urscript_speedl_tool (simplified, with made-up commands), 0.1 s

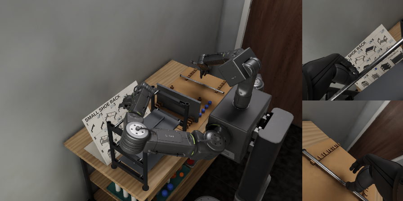R 358 1310 1715, -10 100 -2, 56 7 83, 30, tips 9 18 104, 18 61 106, 4 61 105, -8 34 55, -18 33 50. L -92 1058 1107, 0 100 0, 79 0 -61, 0, tips 13 -35 103, 21 -42 105, 5 -41 104, -8 -34 53, -18 -33 48. Base. Camera 1407, 0 67 74, 100 0 0

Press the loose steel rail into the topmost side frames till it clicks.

right: speedl(in_tool([0.000, 0.000, 0.000, 0.00, 0.00, 0.00]), a=5)
right: rq_move(158)
right: set_thumb([0.000, 0.000, 0.000])
right: set_index([0.000, 0.000, 0.000])
right: set_middle([0.000, 0.000, 0.000])
right: set_ring([0.000, 0.000, 0.000])
right: set_little([0.000, 0.000, 0.000])
left: speedl(in_tool([-0.078, 0.008, -0.002, -0.01, 0.14, 0.04]), a=5)
left: rq_move(191)
left: set_thumb([0.002, 0.019, 0.001])
left: set_index([-0.004, -0.029, 0.004])
left: set_middle([0.001, -0.016, 0.000])
left: set_ring([0.000, 0.000, 0.000])
left: set_little([0.000, 0.000, 0.000])
set_base([0.000, 0.000, 0.00])
